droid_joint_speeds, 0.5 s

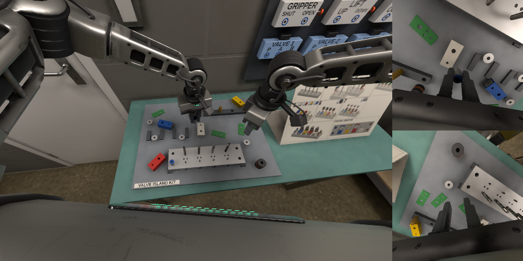R joints 105 43 -119 120 -89 69 -159, 367 -160 963, 0 0 -100, -80 60 0, 26. L joints 98 12 -122 89 -81 60 -86, 438 31 905, 1 0 -100, -36 93 -1, 16. Torso joints 471. Base. Head 4 57. Camera 109 5 1330, 54 4 -84, 7 -100 0

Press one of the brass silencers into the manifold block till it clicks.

[-0.27, -0.63, 0.08, -1.11, 0.27, -0.05, 0.50, 0.72, 0.16, 0.47, -0.19, 1.09, -0.57, -0.09, 1.24, 1.00, -0.006, 0.000, 0.000, 0.000, 0.00, 0.00]
